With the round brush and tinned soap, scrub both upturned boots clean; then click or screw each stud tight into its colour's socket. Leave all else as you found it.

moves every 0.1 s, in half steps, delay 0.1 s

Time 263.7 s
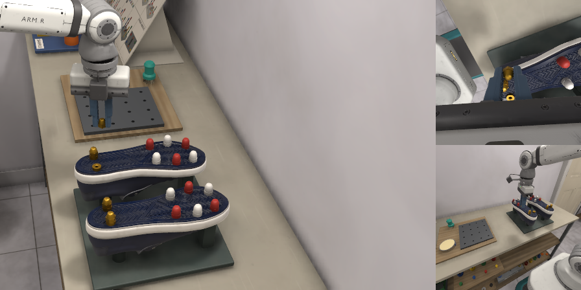C537 R459673491500600501599500510014e385598440

R504498402497460501500
R504506428498472499500
R502510456
R501510480
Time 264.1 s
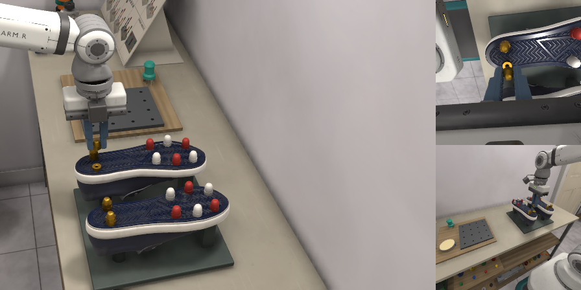C537 R459674474500600501594500533014e377598436

hold
hold
R502500501
hold
hold
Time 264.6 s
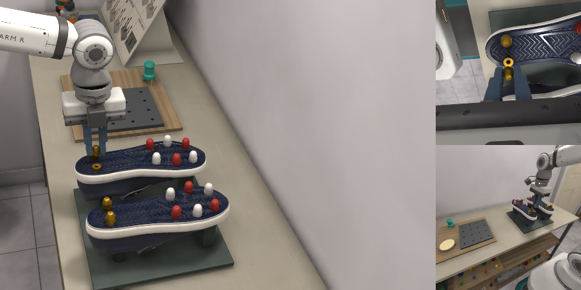C537 R459675472500600500594500533014e376598436

R500518500
R500534500
R500536500
R500526500
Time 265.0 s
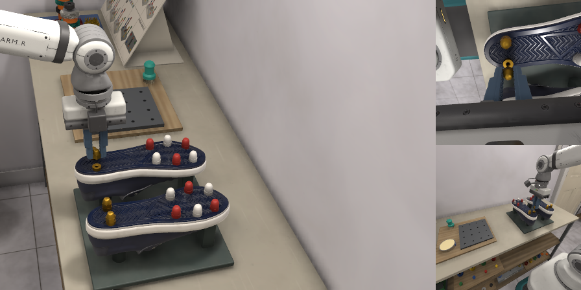C537 R459678472500600500594500533014e377598436

R500520500
R500514500500506500500
R500508500500544500500
R500506500500586500500
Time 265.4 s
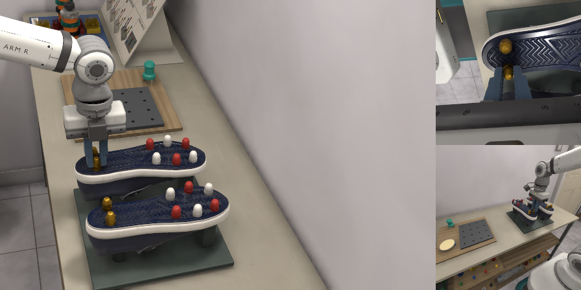C537 R459682472500600500595500532014e378598437

R502506501500610500500
R502506501500614500500
R502506501500616500500
R502506501500616500500
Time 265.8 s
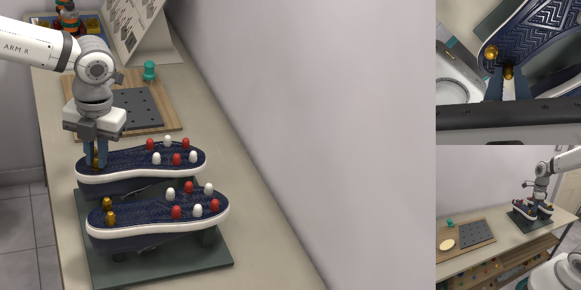C537 R459682472500600500594500466014e378598437

R502506501500616500500
R502506501501616498500
R502506501501616498500
R502506501501616498500
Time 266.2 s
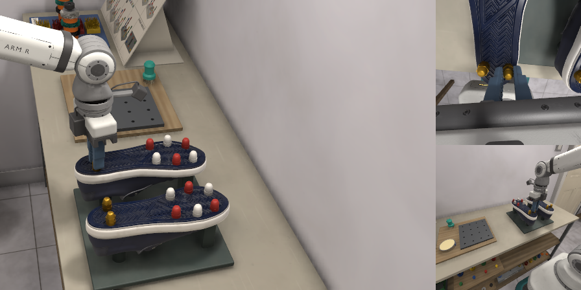C537 R459682472500600500541500409014e378598437

R502506501500616500500
R502506501500616500500
R502506501501616498500
R502506501501616498500
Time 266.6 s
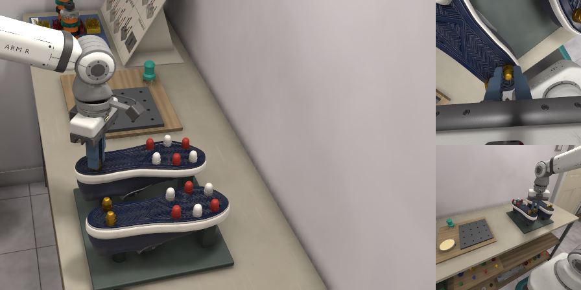C537 R459683472499600500464499407014e378598437

R502506501501616498500
R502506501500616500500
R502506501501616498500
R500506500501616498500
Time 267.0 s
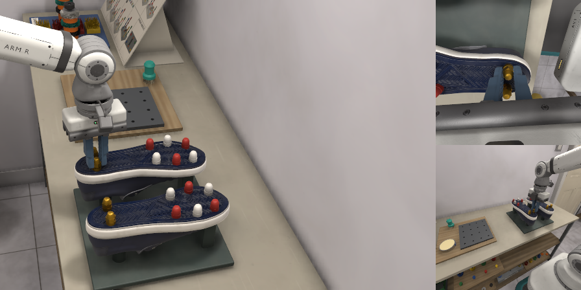C537 R459683472500600500408499461014e378598437

R500506500501616498500
R500506500500616500500
R500506500500616500500
R500506500500610500500
